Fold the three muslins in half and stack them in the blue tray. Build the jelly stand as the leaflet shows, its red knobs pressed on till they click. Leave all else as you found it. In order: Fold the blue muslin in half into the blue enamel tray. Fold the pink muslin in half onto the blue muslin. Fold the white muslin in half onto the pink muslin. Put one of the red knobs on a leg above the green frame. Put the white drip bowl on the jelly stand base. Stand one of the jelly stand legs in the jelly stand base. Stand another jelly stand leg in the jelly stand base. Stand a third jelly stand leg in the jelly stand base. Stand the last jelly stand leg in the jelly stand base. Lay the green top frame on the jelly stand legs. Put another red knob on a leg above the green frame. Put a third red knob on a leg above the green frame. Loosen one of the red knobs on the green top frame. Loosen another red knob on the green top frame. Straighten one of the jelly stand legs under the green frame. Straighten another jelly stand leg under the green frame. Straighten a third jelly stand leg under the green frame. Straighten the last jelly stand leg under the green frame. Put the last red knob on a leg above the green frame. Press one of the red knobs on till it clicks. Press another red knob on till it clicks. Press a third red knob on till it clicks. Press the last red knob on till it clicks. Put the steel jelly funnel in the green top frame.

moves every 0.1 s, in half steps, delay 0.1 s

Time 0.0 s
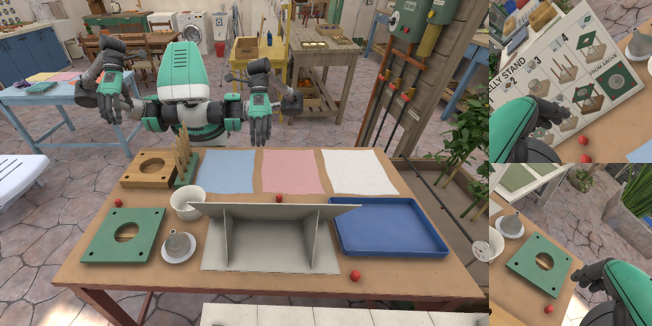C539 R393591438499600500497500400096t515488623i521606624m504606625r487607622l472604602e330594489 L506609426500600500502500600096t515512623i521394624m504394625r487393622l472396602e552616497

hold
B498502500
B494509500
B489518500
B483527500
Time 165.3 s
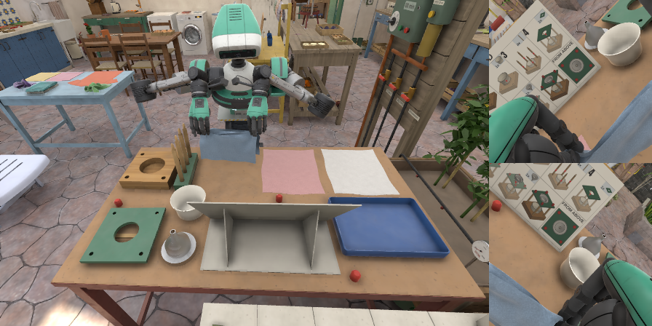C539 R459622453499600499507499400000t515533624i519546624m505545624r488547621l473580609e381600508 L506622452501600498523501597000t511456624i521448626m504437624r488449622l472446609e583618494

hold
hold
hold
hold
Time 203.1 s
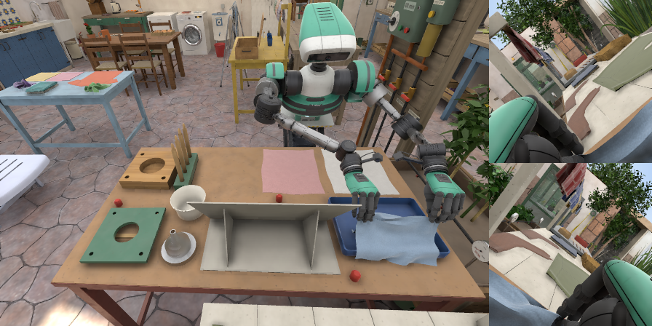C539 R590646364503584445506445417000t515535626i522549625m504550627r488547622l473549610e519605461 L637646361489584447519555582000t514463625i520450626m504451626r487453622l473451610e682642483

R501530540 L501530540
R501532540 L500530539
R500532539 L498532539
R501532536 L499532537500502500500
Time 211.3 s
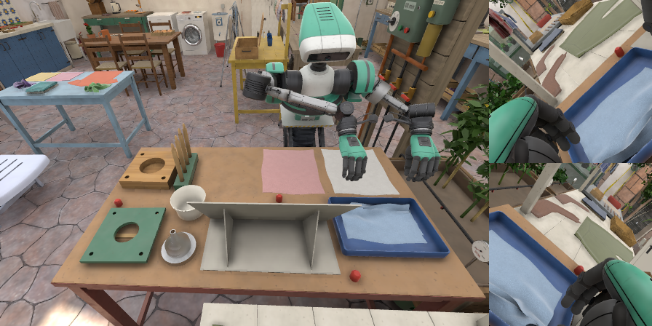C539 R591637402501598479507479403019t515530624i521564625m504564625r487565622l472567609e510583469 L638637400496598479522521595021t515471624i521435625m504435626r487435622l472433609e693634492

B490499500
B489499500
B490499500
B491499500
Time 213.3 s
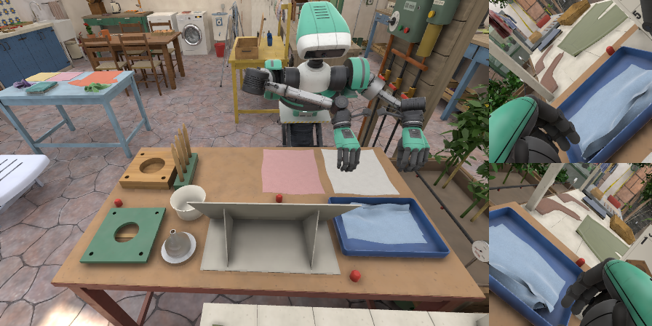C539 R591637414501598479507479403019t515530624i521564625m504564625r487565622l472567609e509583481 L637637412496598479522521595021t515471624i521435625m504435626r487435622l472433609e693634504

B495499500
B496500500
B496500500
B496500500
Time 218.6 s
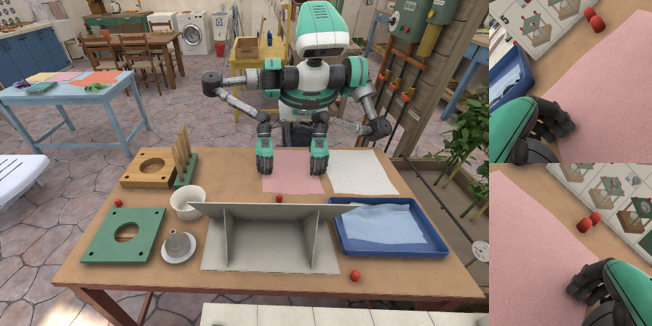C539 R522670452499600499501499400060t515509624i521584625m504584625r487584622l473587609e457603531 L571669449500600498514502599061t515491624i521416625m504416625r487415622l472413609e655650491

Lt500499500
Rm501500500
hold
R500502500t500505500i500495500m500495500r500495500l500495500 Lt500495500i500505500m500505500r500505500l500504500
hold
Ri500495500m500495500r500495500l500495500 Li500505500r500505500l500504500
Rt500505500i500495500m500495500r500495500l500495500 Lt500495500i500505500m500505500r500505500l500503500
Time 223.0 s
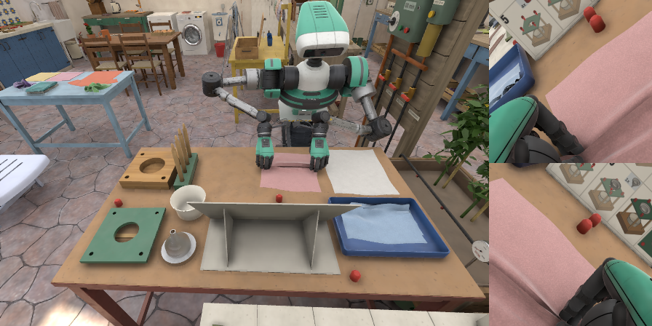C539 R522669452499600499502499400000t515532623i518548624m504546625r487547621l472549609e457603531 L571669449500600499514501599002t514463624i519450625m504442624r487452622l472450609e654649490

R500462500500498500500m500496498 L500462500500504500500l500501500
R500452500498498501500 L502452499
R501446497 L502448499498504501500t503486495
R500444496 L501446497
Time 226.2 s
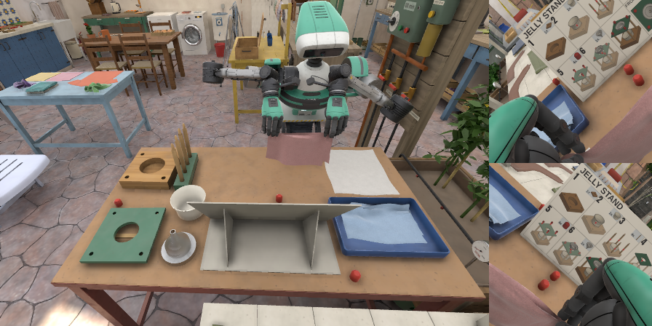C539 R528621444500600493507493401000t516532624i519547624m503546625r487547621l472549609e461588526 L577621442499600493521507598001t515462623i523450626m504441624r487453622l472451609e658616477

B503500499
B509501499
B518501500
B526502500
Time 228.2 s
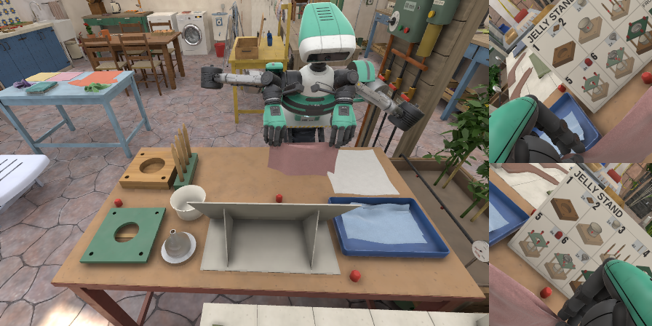C539 R529621427500600493507493401000t516532624i519547624m503546625r487547621l472549609e461588510 L577621425499600493521507598001t515462623i523450626m504441624r487453622l472451609e658616460

hold
hold
hold
hold
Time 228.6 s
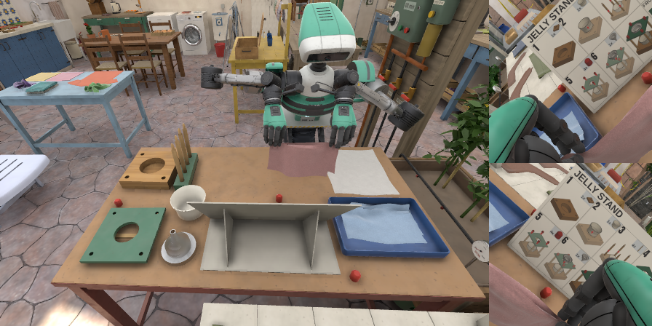C539 R529620428500600493507493401000t516532624i519547624m503546625r487547621l472549609e461588510 L577621425499600493521507598001t515462623i523450626m504441624r487453622l472451609e658616460

hold
hold
hold
hold
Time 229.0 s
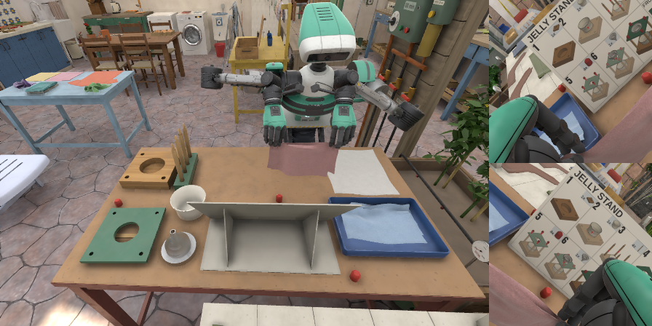C539 R529621427500600493507493400000t516532624i519547624m503546625r487547621l472549609e461588510 L577621425499600493521507598001t515462623i523450626m504441624r487453622l472451609e658616460

hold
hold
hold
hold
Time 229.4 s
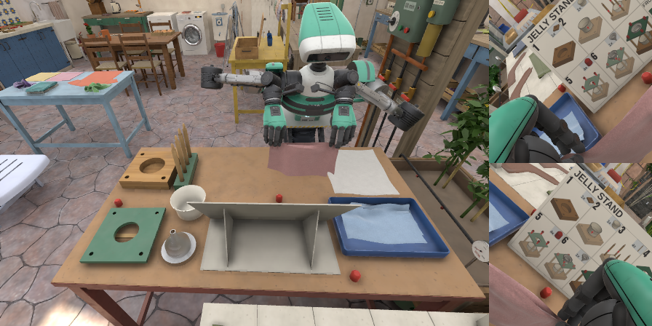C539 R529621427500600493507493400000t516532624i519547624m503546625r487547621l472549609e461588510 L577621425499600493521507598001t515462623i523450626m504441624r487453622l472451609e658616460

hold
R502498499 L503498501
R512498498 L512498498e519488504
R526498494498500501500 L526498494498500501500e536480510
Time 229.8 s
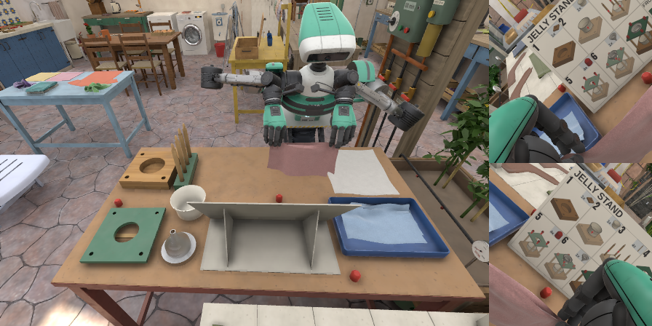C539 R529620427500600493507493401000t516532624i519547624m503546625r487547621l472549609e462588509 L578621425499600493521507598001t515462623i523450626m504441624r487453622l472451609e658616460

R545498489 L544498487e549486516
R561496485497500499500 L559496481496500501500
R573498478496500500500 L574498476496500501500
R579498472495500498500 L580496469496500501500
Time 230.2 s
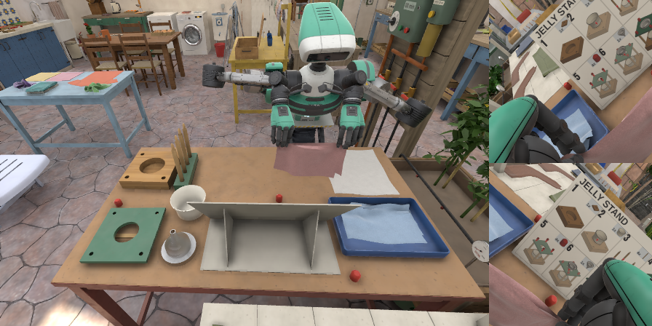C539 R536620425500600492507492401000t516532624i519547624m503546625r487547621l472549609e465584503 L585620423499600492521508597001t515462623i523450626m504441624r487453622l472451609e667614463

R581496467495500498500 L581496467496500501500
R579496465494500500500e556468444 L580496463494500500500
R576496462494500500500e561470447 L577496462494500500500
R575498461494500500500e562478448 L576498458494500500500
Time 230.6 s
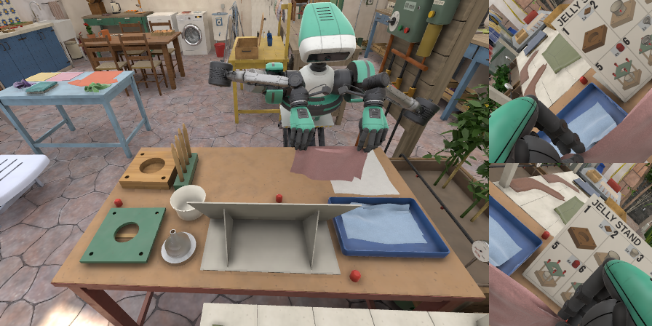C539 R552620419500599488507488401000t516532624i519547625m503546625r487547621l472549609e476578491 L601620416498599488521512597001t515462623i523450626m504441624r487453622l472451609e679616470

R575496456493500498500e564484450 L575496456492500501500
R576498453491500499500e567486453 L576498452492500501500e536512533
R574498448490500497500e571490456 L576498447492500501500
R571500445491500499500 L573500444493500503500
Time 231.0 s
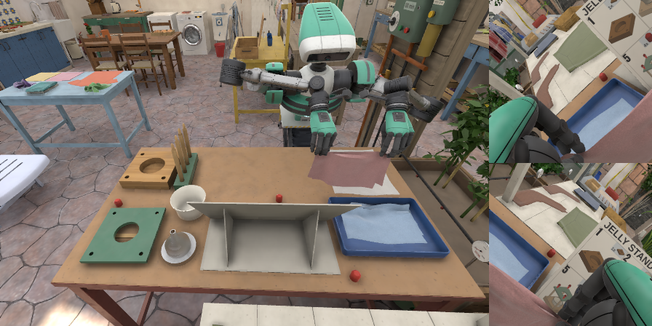C539 R570619408500599483507483402000t516532624i519547625m503546625r487547621l472549609e493574479 L618619405497599483521517596001t515462623i523450626m504441624r487453622l472451609e689618478

R564498439489500500500 L565498441490500502500
R555498436489500500500 L557498437490500502500
R542498432487500499500 L545498433488500502500
R530498428486500497500 L535498429486500503500
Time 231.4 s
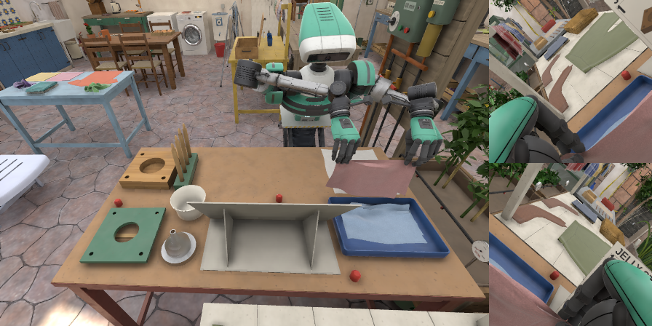C539 R582619396500597477507477403000t516532624i519547625m503546625r487547621l472549609e506575471 L631619392496597477521523595001t515462623i523450626m504441624r487453622l472451609e691618480

R523498420484500498500 L526498423485498501500
R517498416484500498500 L522498417484498502500
R511498412483500500500 L514498413484500504500
R505498412483500500500 L509500413482500505500
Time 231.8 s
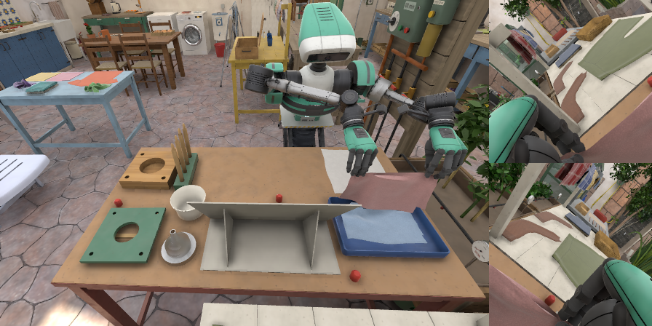C539 R587619381502595469506469405000t516532624i519547624m503546625r487547621l472549609e513578468 L636619378494595469520531593001t515462623i523450626m504441624r487453622l472451609e688619477

R499500413480500499500 L504498415482500503500
R495502414480500499500 L500500416482500503500e461496470
R493502415480500499500 L497500415482500503500e456492470
R493502415482500498500 L497502415482498503500e452492469
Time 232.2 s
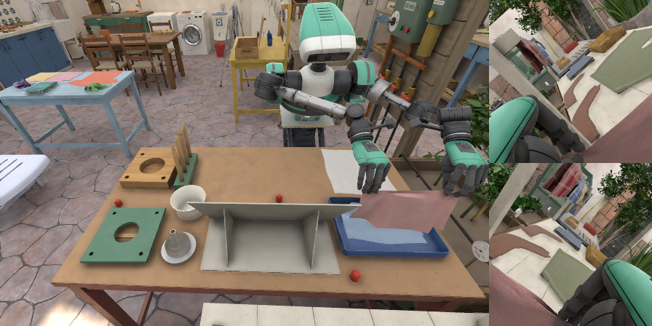C539 R588619361502590457506457410000t516532624i519547625m503546625r487547621l472549609e525585463 L637619358491590458519543588001t515462623i523450626m504441624r487453622l472451609e678619470

R493504421482500498500 L498502423482498503500
R495504431485500499500 L498502432484500504500t502488496
R494502446487502501500e555542498 L498500449488500502500
R495500464491502499500e544540498 L497500465492500501500
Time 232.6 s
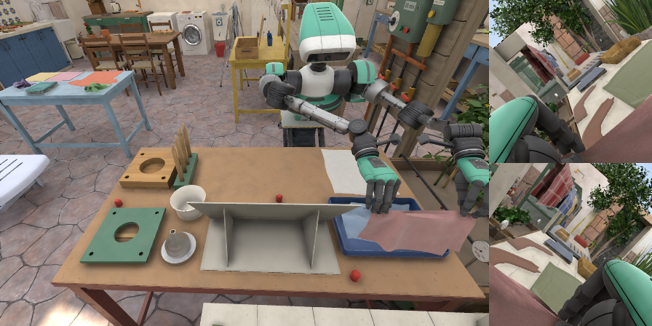C539 R588619347503586449506449414000t516532624i519547625m503546625r487547621l472549609e534591462 L637620344489586450518551584001t514462623i523450625m504441624r487453622l472451609e671618465

R493500481 L497498482
hold
hold
R498500501498500501500
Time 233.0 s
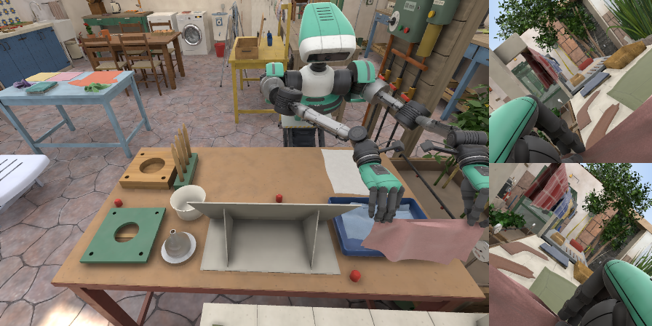C539 R588619342504584446505446416000t516532624i519547625m503546625r487547621l472549609e540597462 L636620339489584447518554582001t514461623i523450625m504441624r487453622l472451609e666616463

hold
hold
R497498499
hold
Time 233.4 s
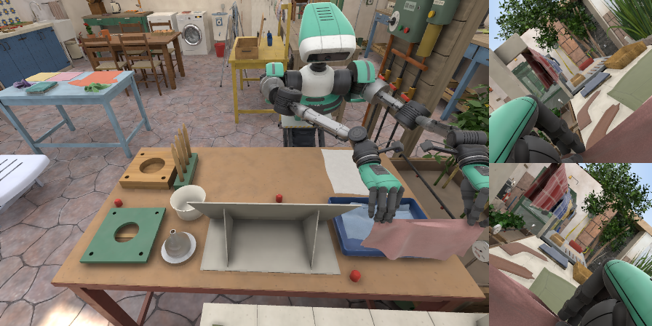C539 R587620342503584445506445416000t516532624i519547625m503546625r487547621l472549609e540597462 L636620339489584447518554582001t514461623i523450625m504441624r487453622l472451609e666617463

hold
hold
hold
hold
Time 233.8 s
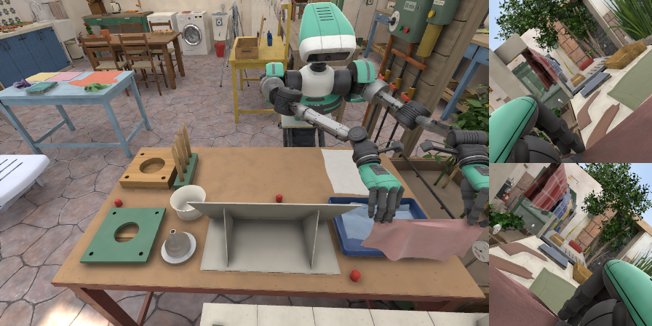C539 R587620342503584445506445416000t516532624i519547625m503546625r487547621l472549609e540597462 L636620339489584447518554582001t514461623i523450626m504441624r487453622l472451609e666617463

hold
hold
hold
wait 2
R501504497 L502506499498500501500
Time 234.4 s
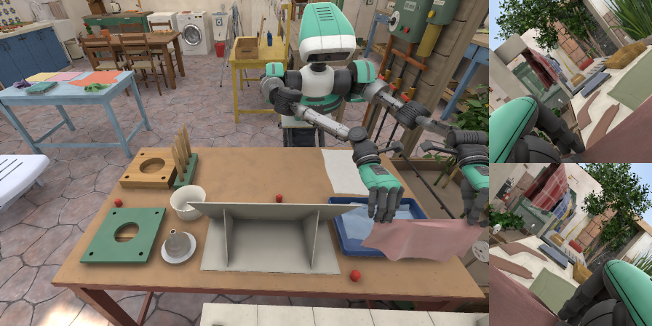C539 R587620342503584445506445416000t516532624i519547625m503546625r487547621l472549609e540597462 L636620339489584447518554582001t514461623i523450626m504441624r487453622l472451609e666617463

R500512494498500501500 L501514497
R501526491 L502524495496500501500
R498532490496500500500 L500530494
R500540494496500500500 L500540496496500500500
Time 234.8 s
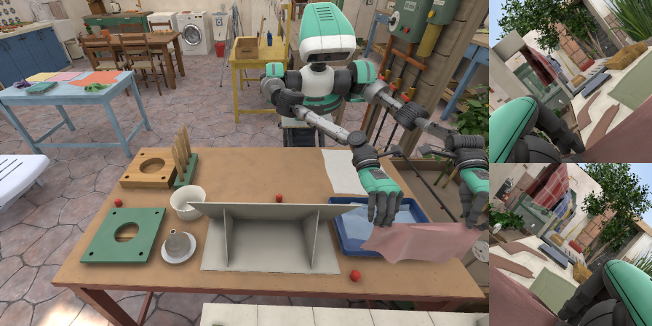C539 R587624340503583444505444417000t516532624i519547625m503546625r487547621l472549609e543600462 L636624338488583445518556581001t514461623i523450626m504441624r487453622l472451609e666619463

R499546498496500500500 L500546500496500500500
R500548504e486526497 L500548506
R500546511e476520494 L501544513
R500534522e460502492 L500534522
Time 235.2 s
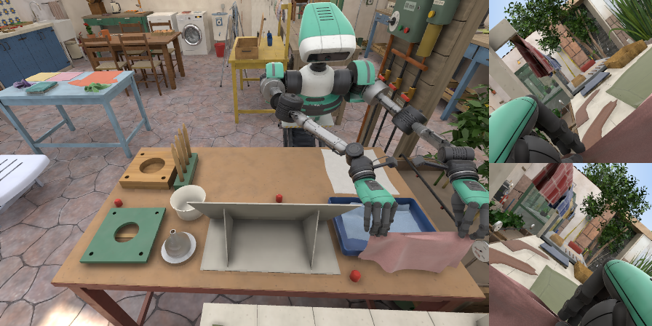C539 R587633340503582443505443418000t516532624i519547625m503546625r487547621l472549609e540604461 L636633339489582444517558580001t514461623i523450626m504441624r487453622l472451609e668624465

R500528532503500501500 L500528532502500499500
R499520543 L500520545
R500518551504500500500 L499516552503500501500
R501516553 L499518552504500500500
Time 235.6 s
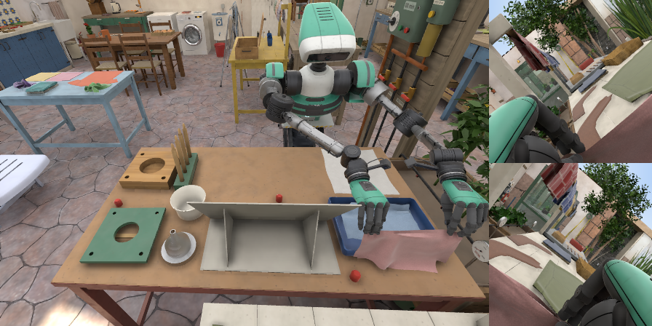C539 R587638347503582443505443418000t516532624i519547624m503546625r487547621l472549609e532603460 L637638345489582444517557580001t514461623i523450626m504441624r487453622l472451609e672629469

R502518549 L499518548
R501522547 L500520545e536512531
R500522545504498500500 L500522545502502499500e534512532
R502522544 L500522545e529512532
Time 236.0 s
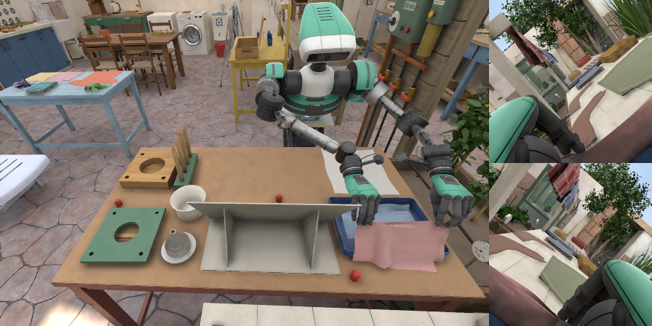C539 R588642358503583444505444417000t516532624i519547624m503546625r487547621l472549609e521601461 L637642356489583445517556581001t514461623i523450625m504441624r487453622l472451609e682634478

R501522542 L500524545
R501524542 L499524543502500499500
R501526542 L499528543
R501528542502500499500 L499526541
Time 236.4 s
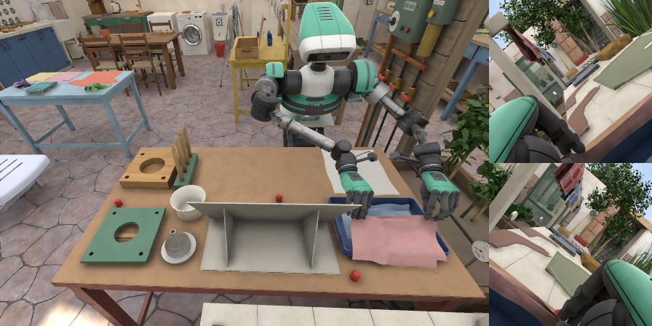C539 R588647367503583445506445417000t516532624i519547624m503546625r487547621l472549609e516602462 L637647365489583446518555582001t514461623i523450625m504441624r487453622l472451609e687637484

R501530540 L499530541
R500532539 L500530539
R500534539 L502532538
R501534536 L499534537
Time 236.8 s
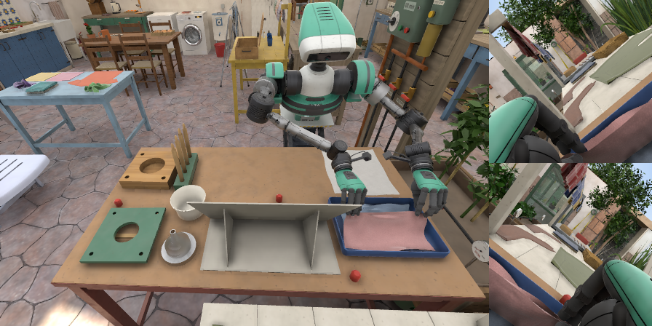C539 R588653374503584445505445416000t516532624i519547624m503546625r487547621l472549609e513603462 L637653372490583446518555582001t514461623i523450625m504441624r487453622l472451609e690639489

R502534533 L500534534
R501532530e498500501 L501532530
R499528526e504488499 L499528526
R499520520e507484497 L499524520
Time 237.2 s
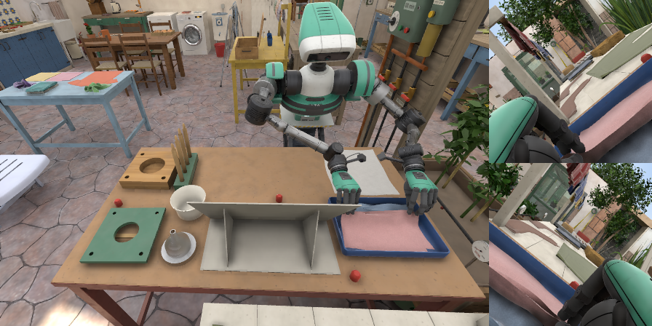C539 R588660381504584445506445417000t516532624i519547624m503546625r487547621l472549609e512604462 L637660379490583446518555582001t514461623i523450625m504441624r487453622l472451609e693643496

R499516515e507490497 L499516513
R500506506e506492500 L500506506
hold
hold
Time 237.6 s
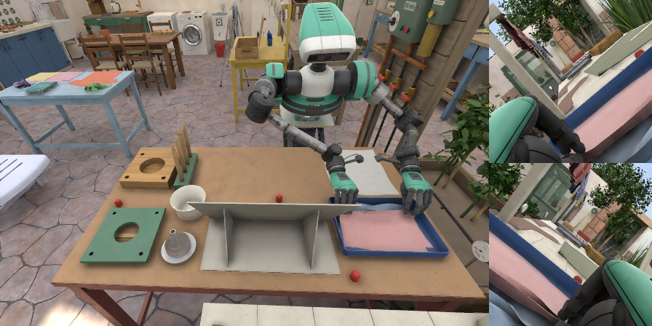C539 R588662382503584445506445417000t516532624i519547624m503546625r487547621l472549609e513603462 L637662380489584446518555582001t514461623i523450625m504441624r487453622l472451609e693644498

hold
R500500500
R501502502 L499502503
R500504504 L500504504
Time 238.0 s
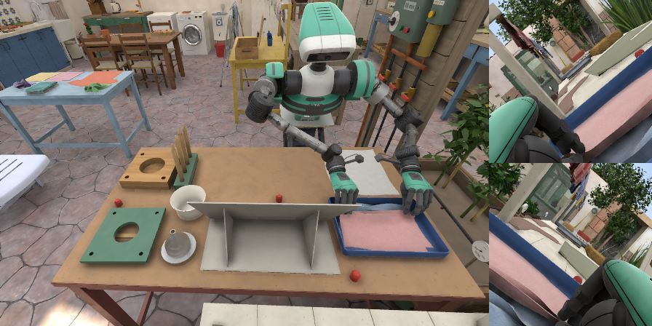C539 R588663382503584445506445416000t516532624i519547624m503546625r487547621l472549609e513603462 L637663381489584446518555582001t514461623i523450625m504441624r487453622l472451609e693643498

R500508506e506494498 L500508506
R500510506e508490499 L500508506
R500508506 L500508506
hold
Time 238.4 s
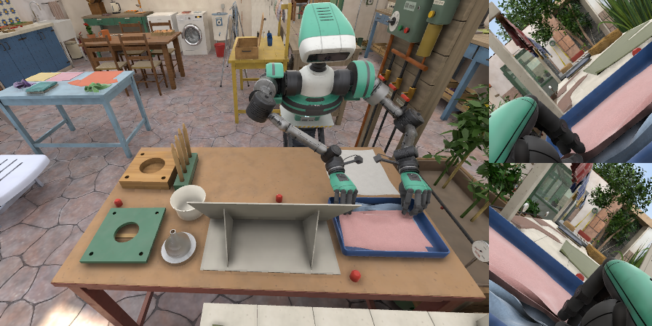C539 R588664383504584445506445416000t516532624i519547624m503546625r487547621l472549609e514602462 L637664382489584446518555582001t514461623i523450625m504441624r487453622l472451609e693644499

hold
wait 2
Rt500513496i501493497m501498498r500502500l500502500 L500500500t502490497i498509497m501500500r500498500l500498500
R500498500t500506498i502503500m501507499r500509501l499505500 Lt501498499i498500499m500497500r500492501l499492501
Rt499499500i501511500m500516500r500513500l499515501 Lt501507501i499489500m500494501r499483502l499485501
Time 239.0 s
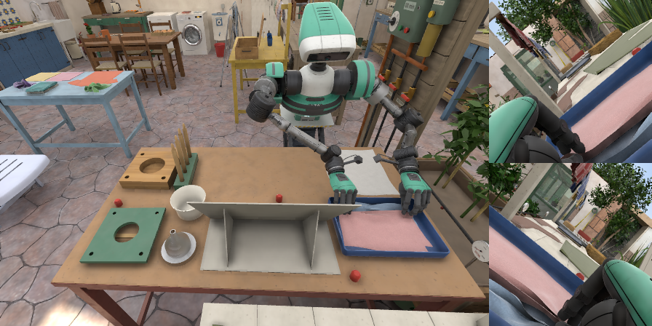C539 R588665384503584445506445416000t516532624i520547624m504547625r487548621l472550609e514602462 L637665382489584446518555582001t514461623i523450626m504441624r487452622l472450609e693644499

Rt498496501i500518501m500518501r500516501l500517500 Lt501510501i499485500m500494501r500487500l500484500
Ri500519501m500512501r500511500l501512500 Lt501511502i499486500m500496501r501491499l501490499
Ri500510500l501506499 Lt500506501i500493500r501495499l501495499
Ri500502500 Lt500502500i500498500
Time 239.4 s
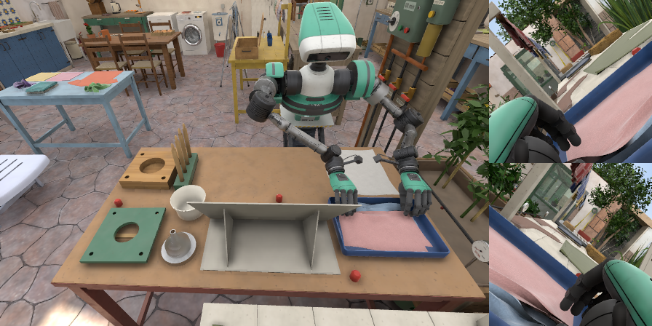C539 R588664384503584445506445416021t515529624i521566626m504565626r487565622l472566610e514602462 L637665382489584446518555582021t515471624i521435625m504435625r488436622l472433609e693644499

hold
hold
hold
R501492504 L501492502
R502484506 L500484504
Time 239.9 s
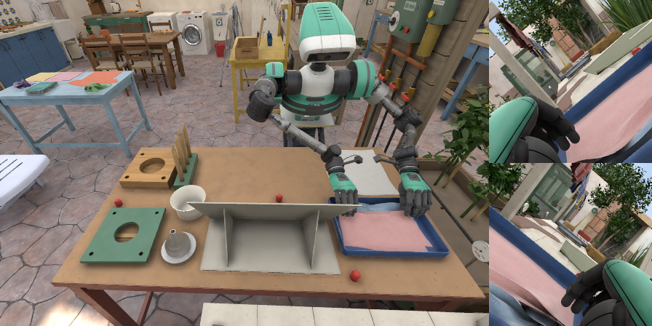C539 R588664384503584445506445416022t515528625i521565626m504565626r487565622l472568609e514601462 L637664382489584446518555582022t515472624i521434625m504435625r488434622l472432609e693644499

R502470510503500501500 L501472508503500501500
R501464515506500500500 L500462511506500500500
R503454520511500500500 L500452517510500498500
R502450523513500501500 L499450524514500497500
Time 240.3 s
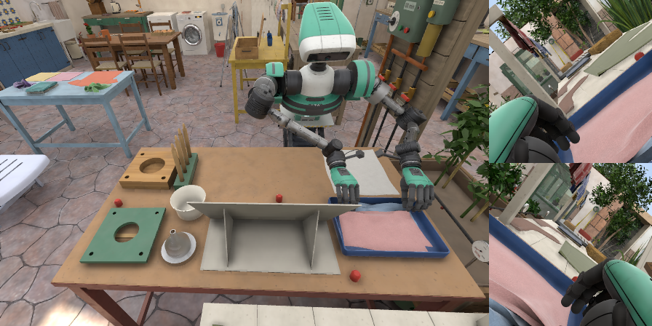C539 R589658387503586449506449414022t515528625i521565626m504565626r487565622l472568609e512597463 L637657384490586449518552584022t515472624i521434625m504435625r488434622l472432609e696640498

R501448525516500502500 L499450526516500496500e518460491
R501450525518500502500 L499452526518500495500
R501454525520500501500 L501454525520500497500
R501454525520500501500 L501456525520500497500
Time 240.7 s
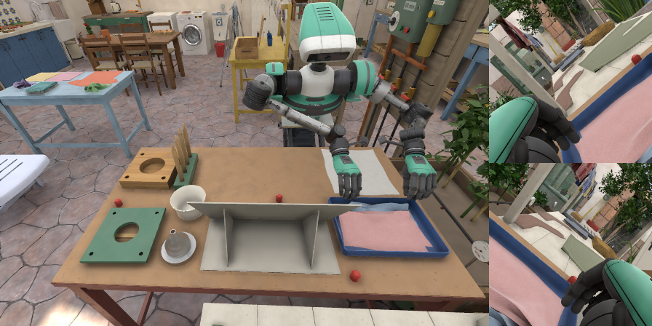C539 R589648392502591459506459409022t515528625i521565626m504565626r487565622l472568609e510589465 L637648390492591460519541589022t515472624i521434625m504435625r488434622l472432609e698633496

R499458526520502501500 L501456525520500497500
R500458523520500501500 L499460526520500497500
R502464523520500501500 L498464522520500497500
R501470519518500502500 L499470520516500496500
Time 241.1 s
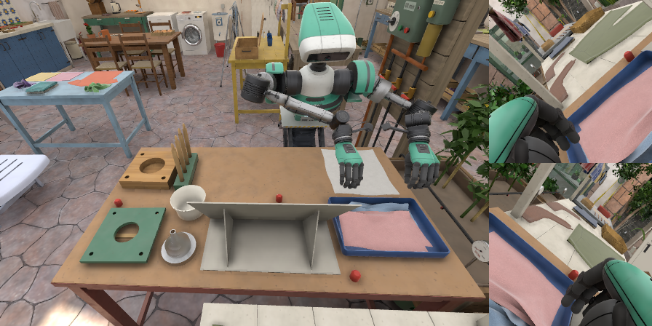C539 R589641397502596471506471405022t515528625i521565626m504565626r487565622l472568609e509585466 L638641395494596471520529594022t515472624i521434625m504435625r488434622l472432609e698629494

R501478515513500501500 L499478515512500498500
R500484511509500501500 L500484511508500499500
hold
L501496502502500499500
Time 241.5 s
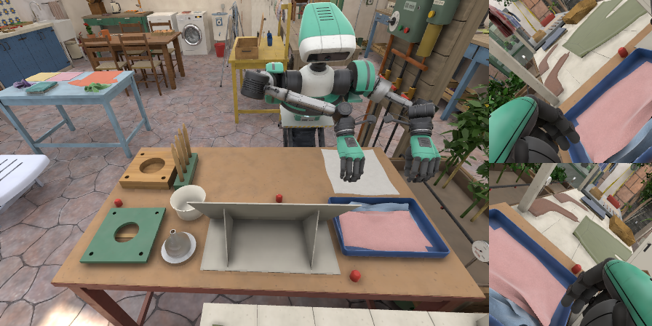C539 R589637401501598479506479402022t515528625i521565626m504565626r487565622l472568609e508582467 L638637398496598479520521596022t515472624i521434625m504435625r488434622l472432609e697627491

hold
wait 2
B499500500
B498500500
B496500500
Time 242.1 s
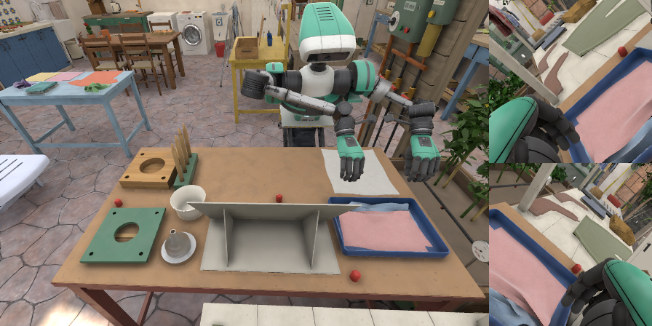C539 R589637401501598479506479402022t515528625i521565626m504565626r487565622l472568609e508582468 L638637398496598479520521596022t515472624i521434625m504435625r488434622l472432609e697627491

B494500500
B491500500
L499498503 B490500500
B490500500
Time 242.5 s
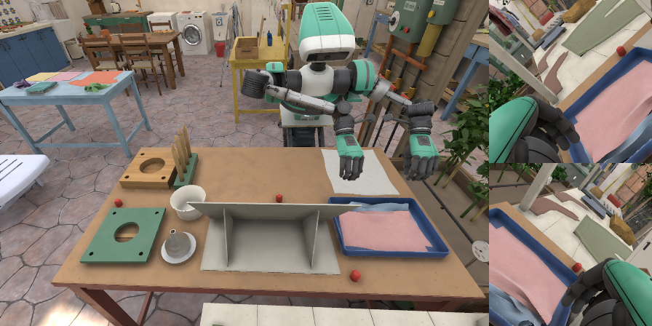C539 R589637403501598479506479402022t515528625i521565626m504565626r487565622l472568609e508582471 L638637401496598480520521596022t515472624i521434625m504435625r488434622l472432609e697627494

B490500500
B490500500
B490500500
B492500500
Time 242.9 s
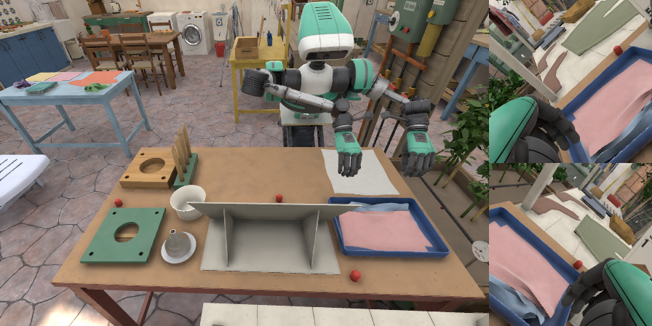C539 R589637407501598479506479402022t515528625i521565626m504565626r487565622l472568609e509582475 L638637405496598479520521596022t515472624i521434625m504435625r488434622l472432609e697627498

B493499500
B496499500
B498500500
B499501500
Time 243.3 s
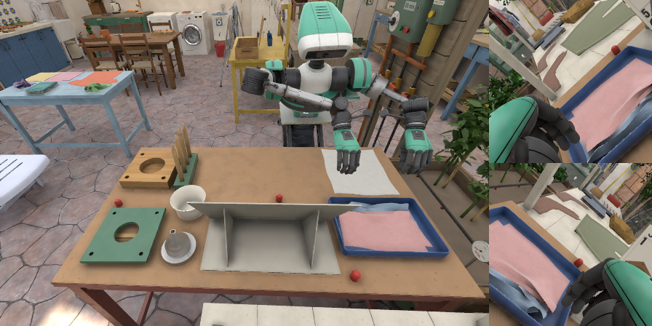C539 R589637410501598479506479402022t515528625i521565626m504565626r487565622l472568609e508582477 L637637408496598479520521596022t515472624i521434625m504435625r488434622l472432609e697627500

hold
B498500500
B497500500
B495499500
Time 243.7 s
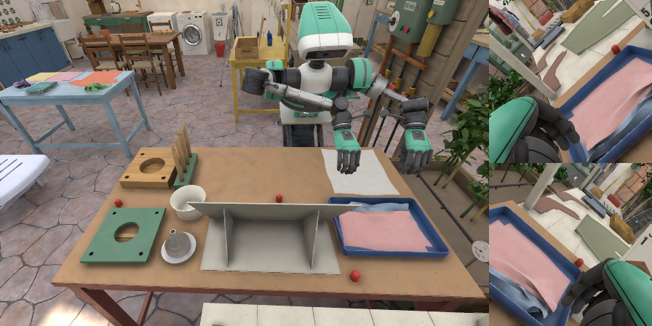C539 R590637410501598479506479402022t515528625i521565626m504565626r487565622l472568609e509582478 L638637408496598479520521596022t515472624i521434625m504435625r488434622l472432609e697627501

B495500500
B495500500
B495500500
B495500500
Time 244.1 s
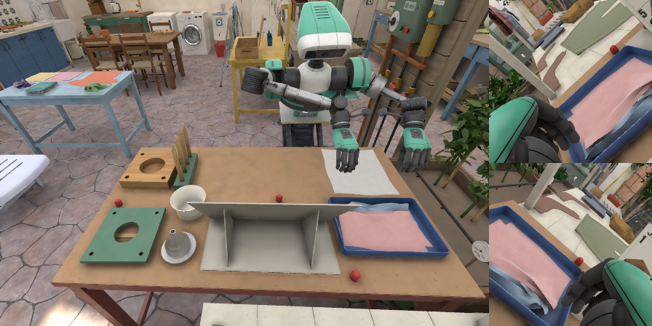C539 R589637412501598479506479402022t515528625i521565626m504565626r487565622l472568609e509582479 L638637410496598479520521596022t515472624i521434625m504435625r488434622l472432609e697627503

B495500500
B496500500
B496499500
hold
